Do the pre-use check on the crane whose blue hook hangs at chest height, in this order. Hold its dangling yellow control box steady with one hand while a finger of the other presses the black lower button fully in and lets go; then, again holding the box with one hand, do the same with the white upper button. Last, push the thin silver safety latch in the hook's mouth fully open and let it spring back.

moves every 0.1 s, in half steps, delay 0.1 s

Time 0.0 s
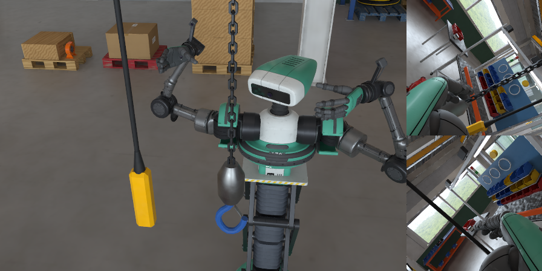C532 R474630582524502403403489476096t515488623i521606624m504606625r487607622l472604602e449707650 L584640531402496521521488597096t515512623i521394624m504394625r487393622l472396602e669718543

hold
Lt507496501i500497499m500499500
Lt537474501i501491496m500491499r500496499
Lt557443487i503475486m500478495r499487495l497496497
Lt548419466i505470479m500462483r497472485l494491493
Lt508414454i504473478m500466480r496470480l490484486
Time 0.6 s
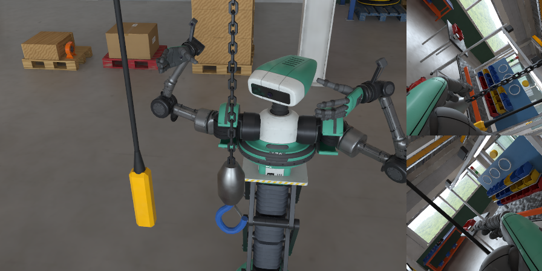C532 R474630582524502403403489476096t515488623i521606624m504606625r487607622l472604602e449707650 L584640531402496521521488597088t554486623i522384620m504383624r487387620l471395602e669718543

Lt485441465i503485485m500479484l491484485
Li501495495r498491492l495493493
Lt488492497i501497497m501500499l498498497
Lt494502506i501506506m501524516r500512510l499502501
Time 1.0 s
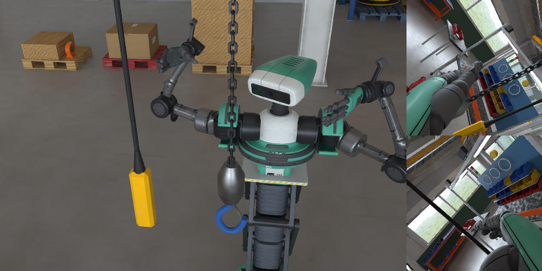C532 R474630582524502403403489476096t515488623i521606624m504606625r487607622l472604602e449707650 L584640531402496521521488597031t563401577i526360602m504348604r483357600l462380589e669718543

Lt492511513i502518514m501580518r503557522l502526513
Lt485517515i502525517m501605478r506597495l511566504
Lt479517511i502515510m501577442r506586452l516576470
Lt483512507i501511505r502543440l511547450
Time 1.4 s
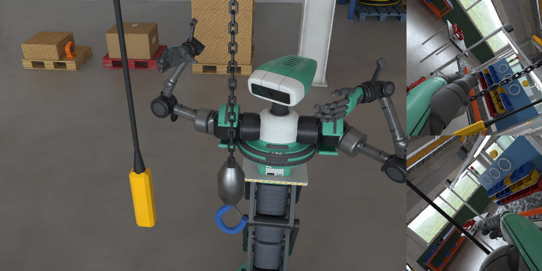C532 R474630582524502403403489476096t515488623i521606624m504606625r487607622l472604602e449707650 L584640531402496521521488597000t550409590i528377615m505432618r488420620l467416606e669718543

Lt491506501i500508503l506512463
Lm500500494l502499486
Lt500502500m500499497r500499496l501499496
R496502496502498500500t500506501i500494501m500494500r500494500l500496502 L492506500496500498500t500502500
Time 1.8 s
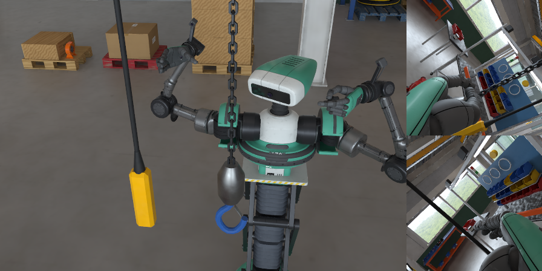C532 R474630582524502403403489476096t515488623i521606624m504606625r487607622l472604602e449707650 L584640532402496521521488597000t533420594i529390621m506460565r490463560l478463557e669718543

R492506488506494502500t500510501i500490501m500489500r500489500l500492504 L478516499490502494500
R485512478510492504500t500512503i500493502m500495500r500493500l500495503 L460526501482502487500
R477518469514488504500t500502500i500499500r500499500l500503499 L446534500477504483500
R469524463518486507500t500501500m500499500r500498500l500501500 L436540500471504481500
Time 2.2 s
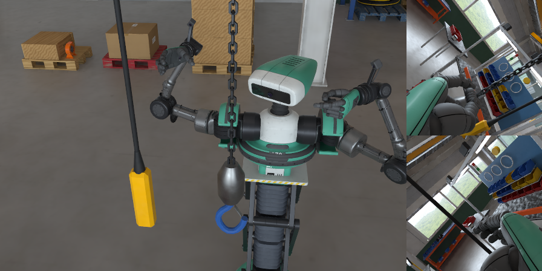C532 R473631580527506404404489473085t515497625i521597626m504598625r488597622l472598606e448708647 L580643532402501522522493597000t533422594i529390621m506459564r490462558l478462555e668719542

R465530457518484507500t500515501i500492501m500494500r500498500l501497501 L430544500469504481500
R461534455518484507500t500499499i500500499m500498500l500498501 L430544502469504481500
R459538455518484507500t500504500i500498500m500498500l500498501 L432544504467504481500
R455540457516484506500t501516499i500492500m500495500 L434542504467504481500
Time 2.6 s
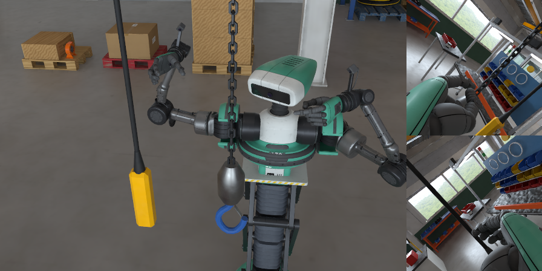C532 R466638572536518409408489461073t515505626i521593626m504595625r488596622l472598606e446711643 L567652531404519522525510596000t533422594i529390621m506459564r490462558l478462555e663719539

R455544457514484506500t500496499i500501500m500499500 L434542504467506481500
R455546457512486506500m500502500 L434540504467506479500
R455546457512486506500m500503500 L434540502467504481500
R457546459512486504500 L434538502465504481500
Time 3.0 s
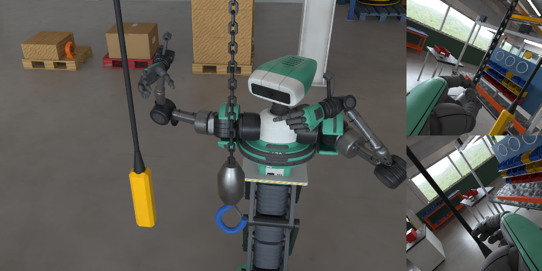C532 R457647563545529416414490450075t515503625i521594626m504594625r488596622l472597606e448714648 L553662532409537519531528591000t533422594i529390621m506459564r490462558l478462555e657718535

R457548459510486504500 L434538504465506483500
R457548461508488504500 L436538504467506481500
R457550461508488504500 L438538504467504483500
R459550461508488502500 L438536504465504483500
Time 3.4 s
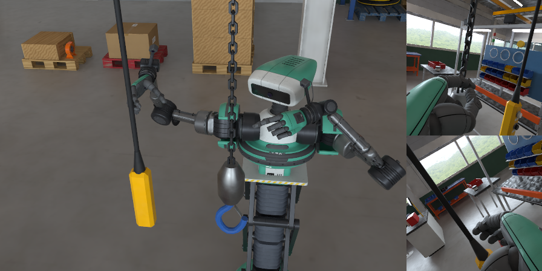C532 R448656555552536423420491441081t515499624i521595626m504595625r488596622l472596606e448716649 L540671532416553512539545580000t533422594i529390621m506459564r490462558l478462555e650716532

R461552461508488502500 L438536504465506483500
R461554463506488502500 L438536504467506483500
R463556463506488504500 L438536504467506483500
R463554465506488504500 L438536506465506483500
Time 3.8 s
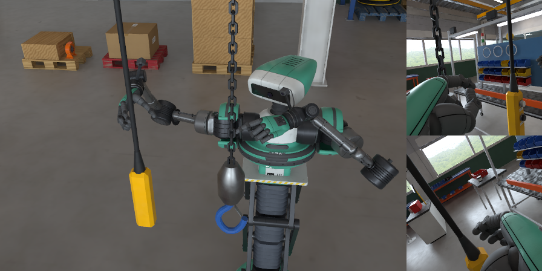C532 R441667548558541430425493434081t515499624i521595626m504595625r488596622l472596606e448716648 L528678532424565500549557566000t533422594i529390621m506459564r490462558l478462555e642713530

R465554465506488502500 L438536506464506485500
R465556465504488502500 L438536504464506485500
R467560463504488502500 L440536504464506485500e454492495
R469560465504488502500 L440536504464506485500
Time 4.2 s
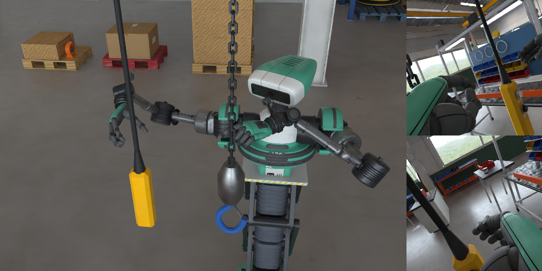C532 R433678541563544437432494427081t515499624i521595626m504595625r488596622l472596606e447716646 L515686533432572487558565549000t533422594i529390621m506459564r490462558l478462555e633710528

R471562465506488502500 L440538504466506485500
R473562467504486504500 L438538502464506485500
R475562465504486504500 L440538502464506485500
R477562467504486502500 L440538504464508485500
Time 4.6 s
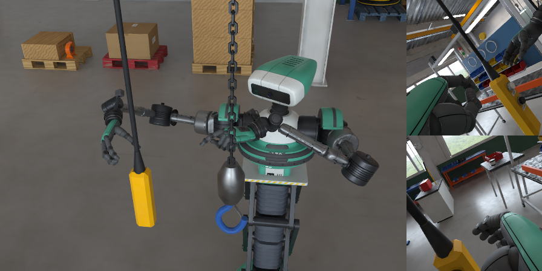C532 R427691534568547444439495421082t515499624i521595626m504595625r488596622l472596606e445716641 L503694533439574471568567530000t533422594i529390621m506459564r490462558l478462555e624707528

R481564467504486502500 L440538504464508485500
R485566470504486502500 L438540502464506485500
R487568468504486502500 L438542500464506485500
R491568470506486502500 L438542500464508487500
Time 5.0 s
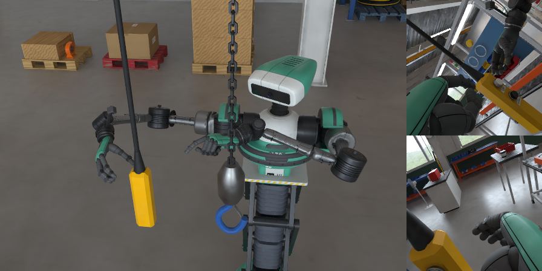C532 R423704528573550452447496415082t515499624i521595626m504595625r488596622l472596606e443715635 L490702532446571456576564510000t533422594i529390621m506459564r490462558l478462555e614704529

R495568470506484504500 L440542500464508487500
R501570472504484504500 L440544500464508487500e449476518
R505570472504482504500 L438546500464508485500e445486520
R509568474506482504500 L438546498464508487500
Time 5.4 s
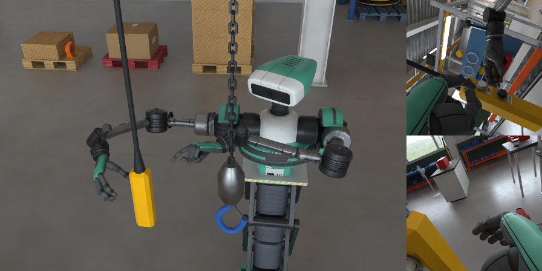C532 R422718522576553462457498410082t515499624i521595626m504595625r488596622l472596606e442715628 L478710532450564441583556490000t533422594i529390621m506459564r490462558l478462555e603701532

R513568474506482504500 L436550498464508487500
R517562479506484504500 L440544496466506487500
R521554483504486504500 L448540496470506489500
R518544489504488504500 L460532499476506491500
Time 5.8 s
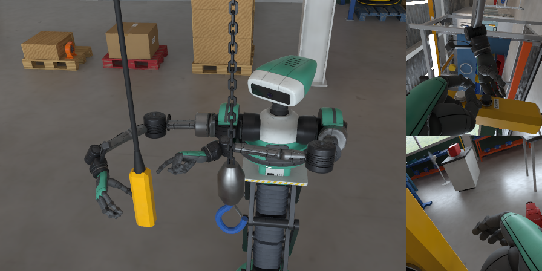C532 R424732517579556474469500405082t515499624i521595626m504595625r488596622l472596606e441715620 L465720531453553429587542474000t533422594i529390621m506459564r490462558l478462555e591701537

R516532491504490502500 L470526499482504493500
R512518494 L480514499488502498500
L492508500
R502502500
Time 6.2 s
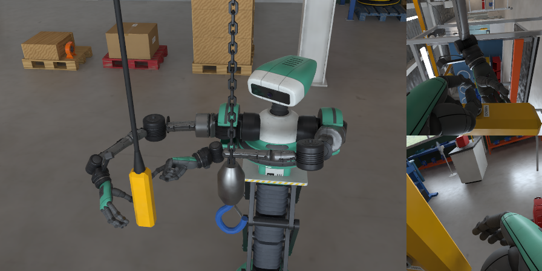C532 R427740515579558481475502403082t515499624i521595626m504595625r488596622l472596606e441716616 L458725530454545424588534467000t533422594i529390621m506459564r490462558l478462555e585702540

hold
hold
L500498500
Rt500501500i500501500l500501500
R508500500t500507500i500495500m500494500r500494500l500496502
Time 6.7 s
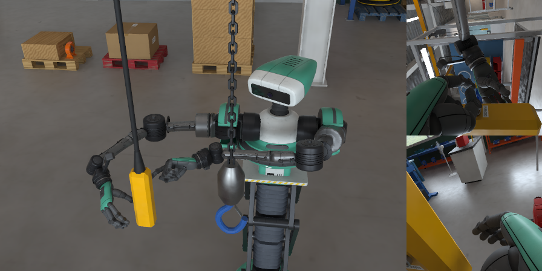C532 R427740515579558481475502403082t515499624i521596626m504595625r488596622l472597606e441716616 L458725530453545424588534466000t533422594i529390621m506459564r490462558l478462555e584702540

R522502503t500512500i500489500m500488500r500489500l500491503 L500498496
R536504505t500513500m500488500r500488500l500489502 L502496494
R544506505t500499500i500490500m500488500r500488500l500488501 L502494490
R544508499t500495500i500489500m500493500r500489500l500491499 L502492490
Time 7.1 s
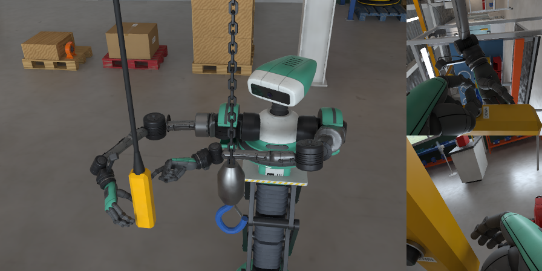C532 R432741516579558481475502403059t515510624i521585626m504583625r488584622l473585610e441716619 L458725529453545424588534466000t533422594i529390621m506459564r490462558l478462555e585702540

R538508497t501500500i500498500m500500499r500497500l500498499 L502492488
R528508495t501515499i500499499m500500499r500499500l500501500 L502494488
R522506495t502530497i500494499m500496499l500501500 L500496488
R514504496t503539491i499485497m500491498r500495499 L500496490
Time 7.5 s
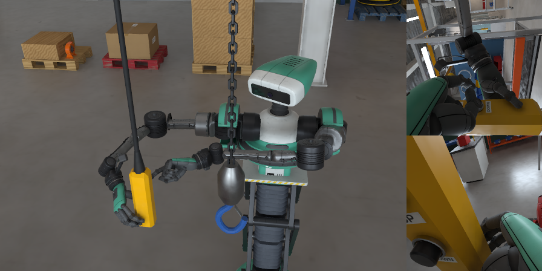C532 R439742515579558481475502403052t515512624i521579625m504580625r487580622l472580609e441716623 L458724527453545424588534466000t533422594i529390621m506459564r490462558l478462555e585701540

Rt503536490i499484497m500490498r500494499 L500496494
R510502498t504538489i499480496m500486497l500498500 L504496496
Rr501493499l500496500
Rm501485497
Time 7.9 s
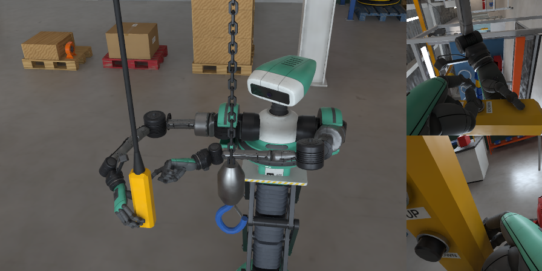C532 R439742515579558481475502403049t514516624i520579625m504580625r487582622l472579609e441716623 L458723526453545424588534466000t533422594i529390621m506459564r490462558l478462555e585701540

hold
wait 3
Rt504536490i500481497m500486498 L506498498
hold
hold
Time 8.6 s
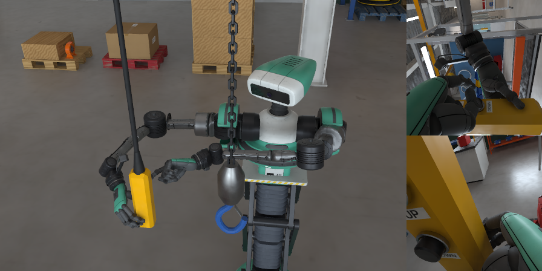C532 R439742515579558481475502403049t514515624i521579625m504580625r488582622l472576609e441716623 L458723526453545424588534466000t533422594i529390621m506459564r490462558l478462555e586701540

Rt504534491i500482497m500487497 L504498498
Rt504533491i499483497r500494499
Rt504532492
Ri499484497 L504498494
L503498480
L499498464
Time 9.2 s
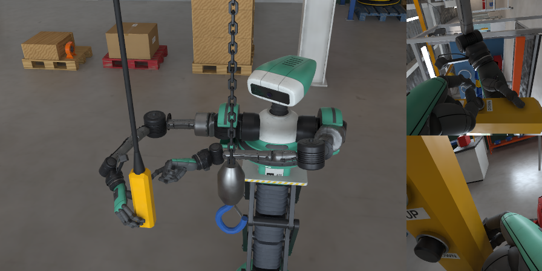C532 R439742515579558481475502403049t515515624i521579625m504580625r487582621l472576609e441716623 L458723525453545424588534466000t533422594i529390621m506459564r490462558l478462555e586701540

L497498454
R510504498 L497498456
R512504500 L497498462
R512502502 L499498472
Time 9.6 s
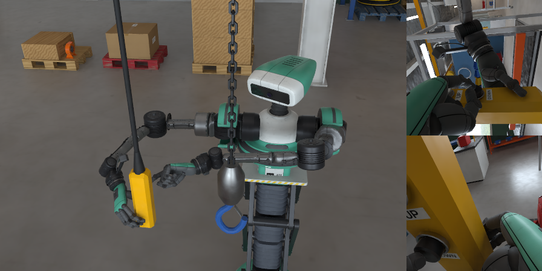C532 R439742515579558481475502403049t515515624i521579625m504580625r487582621l472576609e441716623 L458723518453545424588534466000t533422594i529390621m506459564r490462558l478462555e586701540

L501498482i499501501
Rt504534491i500481497m501486497
R510504500502498500500t505536489i500479496m501485496
Rm501485497 L502500488i496503502
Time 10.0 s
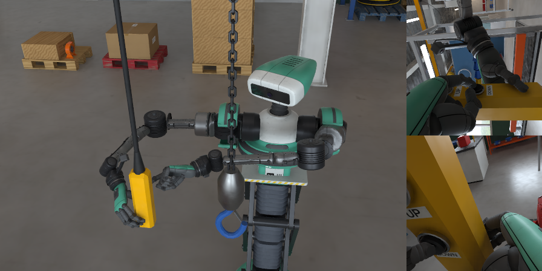C532 R439742515579558480475502403049t514516624i521580625m504581625r487582621l472576609e441716624 L457723515452545425587534464000t533422594i532388620m506459564r490462558l478462555e586701540

Li495503502
Rm500484497 Li495504502
Li495504502
L502498490i495504501
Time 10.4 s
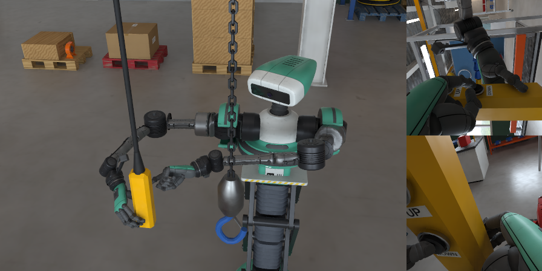C532 R439742515579558481475501403049t515517624i521580625m504581625r487583621l472576609e441716623 L457723515451545425587534464000t533422594i531388621m506459564r490462558l478462555e586701540

R510502498 L504498500i495504501
R510502496 L508498514i495503501
R510502496502500500500t504534490i500480496r500493500 L509494528i495504502
L511484538
